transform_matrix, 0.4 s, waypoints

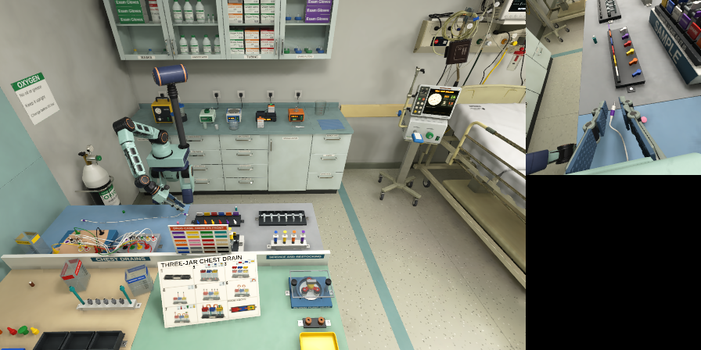R 526 243 937, -5 64 -76, 100 8 1, 28. Base. Camera 1728 746 2056, -81 1 -59, 1 100 0
matrix: -0.069 0.997 -0.047 0.526 0.761 0.083 0.643 0.243 0.645 0.009 -0.764 0.937; gripper: 0.028
base: 0.000 0.000 0.000

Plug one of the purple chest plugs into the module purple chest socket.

matrix: -0.058 0.996 -0.060 0.526 0.644 0.084 0.761 0.243 0.763 0.006 -0.646 0.915
